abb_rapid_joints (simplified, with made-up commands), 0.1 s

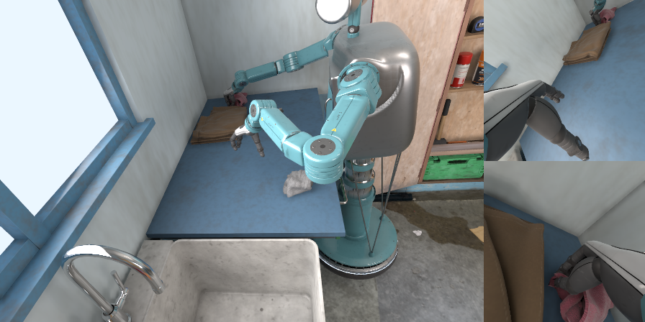R joints 65 32 -59 52 26 -58 61, 675 -392 867, 6 -4 -100, 82 -56 8, 1, tips 15 37 124, 21 52 126, 5 54 125. L joints 70 72 -64 131 64 -64 34, 430 242 1013, 0 0 -100, -89 45 0, 96, tips 15 12 123, 22 -106 124, 4 -106 125. Torso joints 328. Base. Camera 184 1077 1634, 26 -75 -61, -97 -19 -17
T_ROB_R: MoveAbsJ [64.8,32.3,-59.2,52.1,26.4,-58.5,60.7], v10, fine, tool0;
T_ROB_R: g_MoveTo 1.0;
T_ROB_R: Set_thumb [14.9,37.0,124.4];
T_ROB_R: Set_index [21.2,52.2,125.8];
T_ROB_R: Set_middle [5.4,53.8,125.4];
T_ROB_L: MoveAbsJ [69.7,71.9,-64.4,131.2,64.3,-63.9,34.0], v10, fine, tool0;
T_ROB_L: g_MoveTo 96.0;
T_ROB_L: Set_thumb [14.9,12.1,123.0];
T_ROB_L: Set_index [21.6,-105.8,124.2];
T_ROB_L: Set_middle [4.3,-106.4,125.1];
Set_torso [327.9];
Set_base [0.0,0.0,0.0];

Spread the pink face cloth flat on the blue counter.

T_ROB_R: MoveAbsJ [64.6,33.6,-59.0,54.3,26.5,-59.3,60.8], v100, fine, tool0;
T_ROB_R: g_MoveTo 0.0;
T_ROB_R: Set_thumb [20.7,76.2,103.4];
T_ROB_R: Set_index [18.5,25.5,110.9];
T_ROB_R: Set_middle [5.1,39.5,117.3];
T_ROB_L: MoveAbsJ [69.7,71.9,-64.4,131.2,64.3,-64.0,34.1], v10, fine, tool0;
T_ROB_L: Set_thumb [14.8,12.3,123.5];
T_ROB_L: Set_index [21.8,-106.0,124.8];
T_ROB_L: Set_middle [4.2,-105.9,125.5];
Set_base [-0.2,0.2,0.0];
